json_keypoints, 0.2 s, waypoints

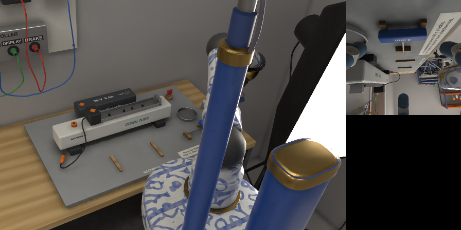R 415 -257 918, -8 71 -70, -86 31 41, 108, tips 0 -62 146, 54 31 147, -53 31 147. Base. Camera -475 548 1797, 65 -46 -61, -50 -86 11
{"arm": {"points": [424.7, -342.2, 1002.1, 470.4, -277.0, 891.8, 360.2, -237.7, 943.7], "thumb": [0.0, -62.3, 146.4], "index": [54.0, 31.0, 146.6], "middle": [-53.1, 30.8, 146.6]}, "base": [0.0, 0.0, 0.000]}

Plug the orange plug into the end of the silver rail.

{"arm": {"points": [424.9, -342.3, 1011.0, 463.6, -274.6, 904.0, 367.4, -240.3, 949.3], "thumb": [0.0, -53.3, 146.4], "index": [45.3, 25.9, 146.6], "middle": [-44.5, 25.7, 146.6]}, "base": [-0.1, 0.1, 0.000]}
